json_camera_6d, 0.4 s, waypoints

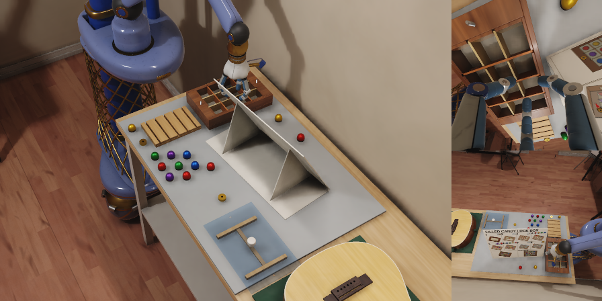R 36 -206 2015, -2 69 73, -31 69 -65, 43, tips 0 -29 146, 26 15 147, -25 15 147. Base. Camera 1441, 0 -68 -73
{"arm": {"position": [0.036, -0.206, 2.015], "rotation": [0.949, 0.239, -0.203, -0.313, 0.688, -0.655], "gripper": 0.043, "thumb": [0.000, -0.029, 0.146], "index": [0.026, 0.015, 0.147], "middle": [-0.025, 0.015, 0.147]}, "base": [0.000, 0.000, 0.000]}

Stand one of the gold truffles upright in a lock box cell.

{"arm": {"position": [0.138, -0.175, 2.002], "rotation": [0.722, 0.510, -0.467, -0.691, 0.524, -0.497], "gripper": 0.043, "thumb": [0.000, -0.029, 0.146], "index": [0.026, 0.015, 0.147], "middle": [-0.026, 0.015, 0.147]}, "base": [0.000, 0.000, 0.000]}
